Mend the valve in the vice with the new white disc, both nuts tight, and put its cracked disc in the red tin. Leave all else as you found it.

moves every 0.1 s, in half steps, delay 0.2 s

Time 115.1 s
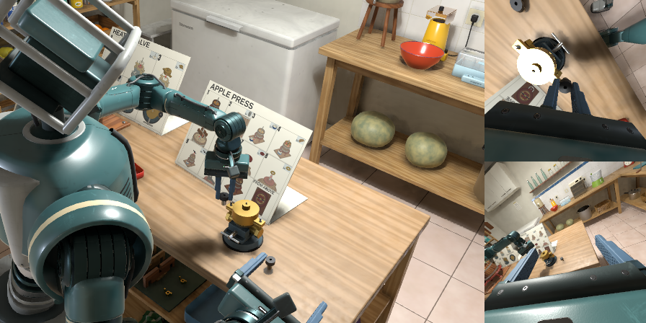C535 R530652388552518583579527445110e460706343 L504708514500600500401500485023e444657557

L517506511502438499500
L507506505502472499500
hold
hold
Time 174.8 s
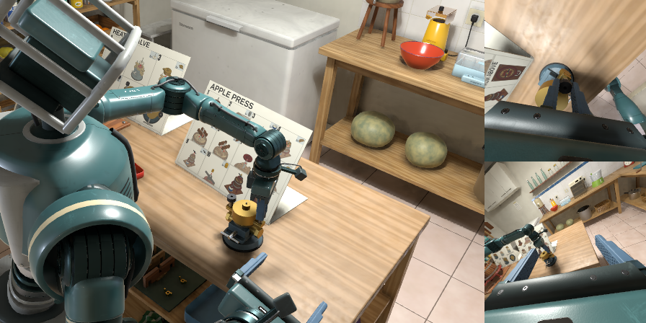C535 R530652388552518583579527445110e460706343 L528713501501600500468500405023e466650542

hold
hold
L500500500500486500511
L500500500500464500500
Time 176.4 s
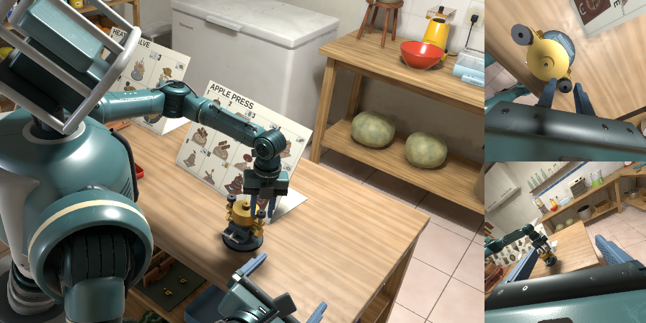C535 R530652388552518583579527445110e461706343 L527713501500600500597500524034e465654542

L500500500501390502500e501504497
L500500500500392500500
L500500500500392500500
L500500500500390500500
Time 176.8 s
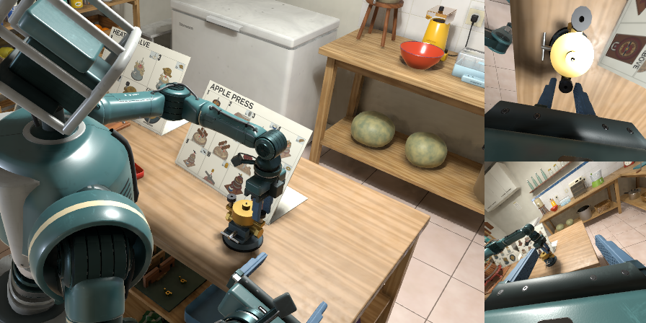C535 R530652388552518583579527445110e461706343 L527713501500600500548500588034e465655541

L500500500500392500500e498504501
L500500500500392500500
L500500500500392500500
L500500500500392500500
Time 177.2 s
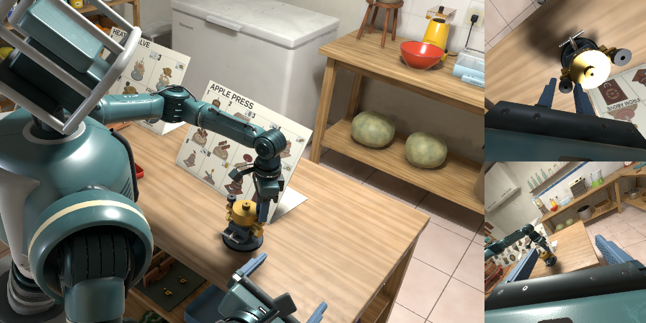C535 R530652388552518583579527445110e461706343 L527713501500600499467501594034e465657541

L500500500500390500500
L500500500501400502500e501504497
L500500500500440500500
L500500500500480500500
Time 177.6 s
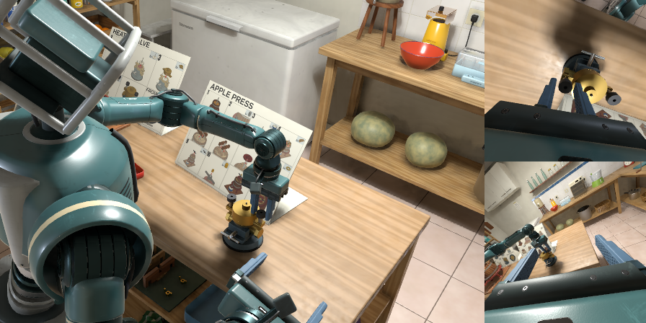C535 R530652388552518583579527445110e461706343 L527713501500600500409500541034e465659541

hold
L500500500500500500500
hold
L500500500500502500466
L500500500500516500500
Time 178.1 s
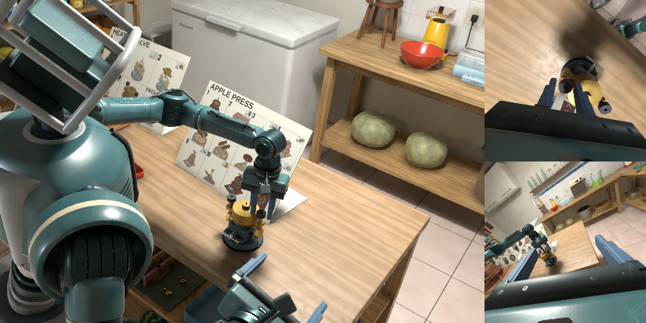C535 R530652388552518583579527445110e460706343 L527713501500600500405500532034e464659541

L500500500500534500500
L500500500500564500500
L502500499500592500500
L502500499500604500500
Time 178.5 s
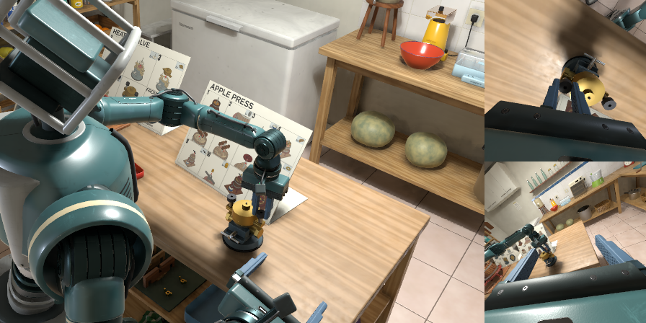C535 R530652388552518583579527445110e460706343 L527713501500600500418500557023e465659541

L502500499500606500500e500484504
L502500499500608500500
L502500499500604500500
L502500499500604500500
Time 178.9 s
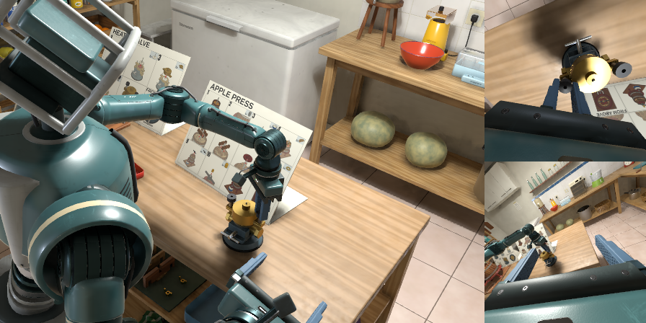C535 R529652388552518583579527445110e461706343 L527713501500600500485500599023e465657541

L502500499498606501500
L501500497498606501500e501488502
L501500497497606499500
L501500497497608499500
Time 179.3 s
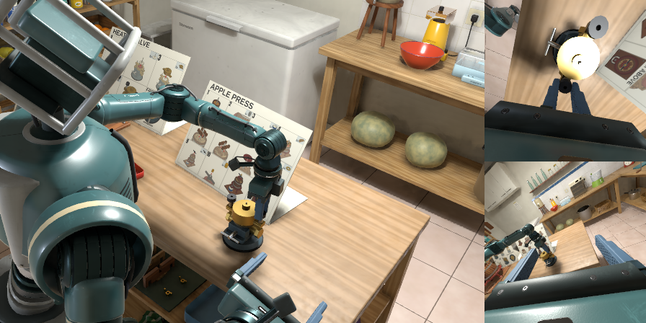C535 R529652388552518583579527445110e461706343 L527713501500600500561500580023e465655541

L501500497498608501500
L501500497500606500500e504490498
L501500497498606501500
L501500497498606501500
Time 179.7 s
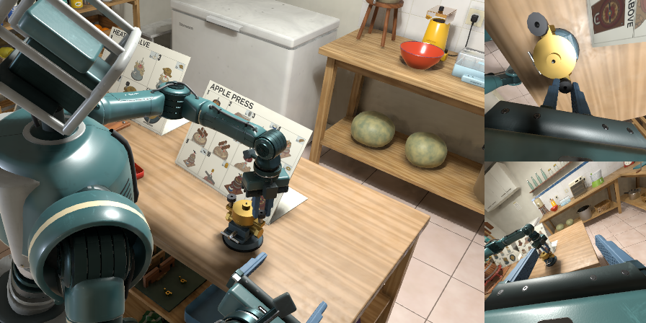C535 R530652388552518583579527445110e461706343 L527713501500600501599500510023e465653542

L501500497498606501500
L501500497498606501500e501488502
L499500498500600500500
L499500498500562500500
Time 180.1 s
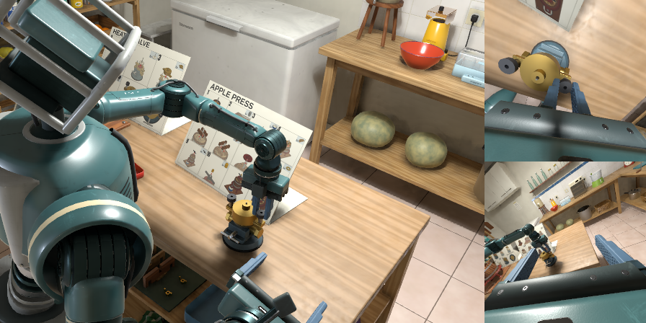C535 R529652388552518583579527445110e461706343 L527713501500600500576500435023e466652542

hold
L499500498500506500500
hold
L499500498500504500533
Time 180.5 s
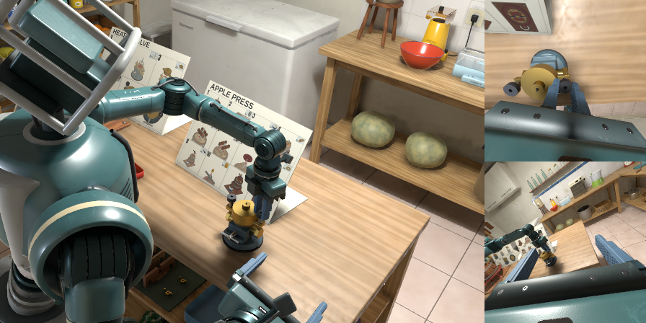C535 R530652388552518583579527445110e461706342 L527713501500600501556500417023e466651542

hold
hold
L501500502
hold
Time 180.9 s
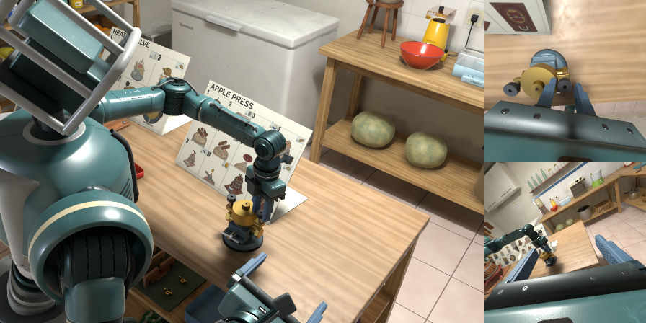C535 R530652388552518583579527445110e461706342 L527713501500600500555500416044e466651542

hold
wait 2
L500496500
L500484500
L500470500
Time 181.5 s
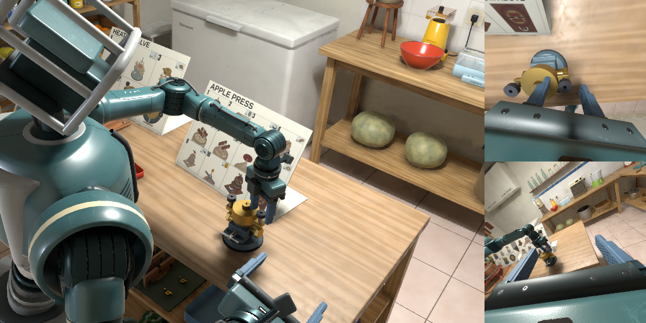C535 R530652388552518583579527445110e461706342 L527713501500600501555500416056e466651542

L500462500
L496460502501504497500
L482454505502512487500
L465446507504520478500
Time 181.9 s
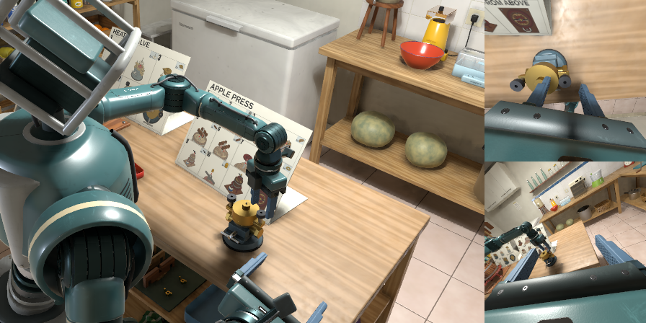C535 R530652388552518583579527445110e461706342 L527706501501600501555500416056e465648543

L446446513507528471500
L430448517511532469500
L425450517512532471500
L429454515512528471500e419476547
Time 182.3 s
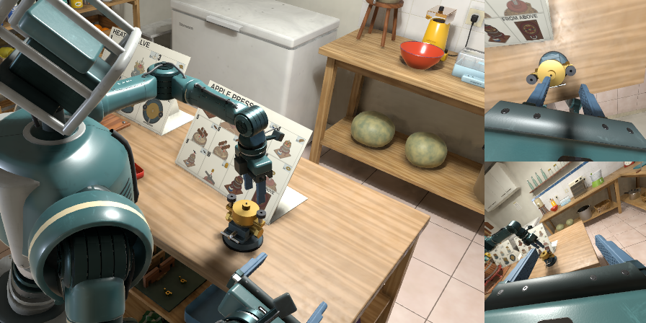C535 R530652388552518583579527445110e461706342 L518695503519598504539496408056e452643554

L443464512513522477500
L459472508509516484500
L480484504505510493500
L494496501
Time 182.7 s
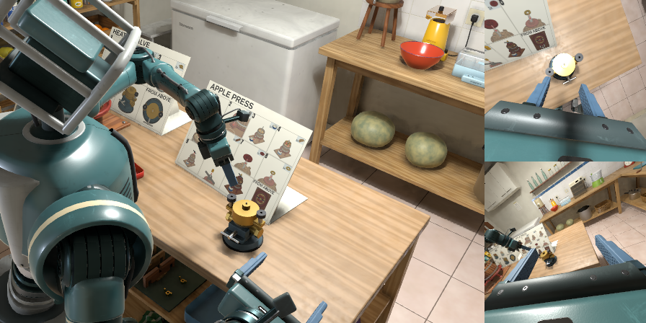C535 R529652388552518583579527445110e461706343 L503685505539592507519500402056e437639562

hold
hold
hold
hold
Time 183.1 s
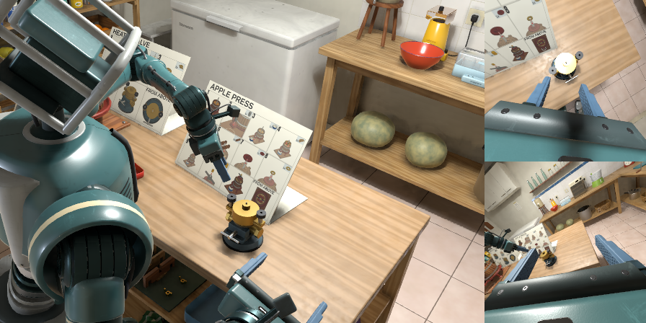C535 R530652388552518583579527445110e461706343 L502684506541591507516501401056e436638562

hold
hold
hold
hold
